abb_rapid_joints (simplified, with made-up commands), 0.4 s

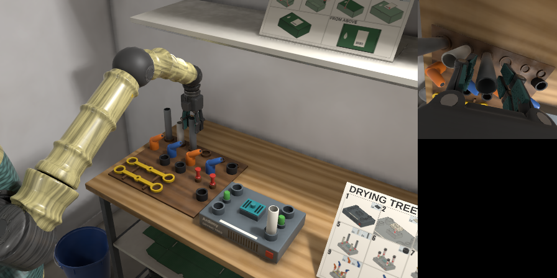R joints 122 -4 14 62 -11 -61 16, 949 -63 132, -1 -1 -100, 0 -100 1, 52. Torso joints 595. Camera -209 -933 988, 70 47 -54, 56 -83 0
MoveAbsJ [121.9,-4.1,13.7,61.9,-11.2,-61.3,16.1], v10, fine, tool0;
g_MoveTo 52.4;
Set_torso [594.6];

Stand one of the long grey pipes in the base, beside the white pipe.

MoveAbsJ [121.9,-4.1,13.7,61.7,-11.2,-61.3,16.1], v10, fine, tool0;
g_MoveTo 17.3;
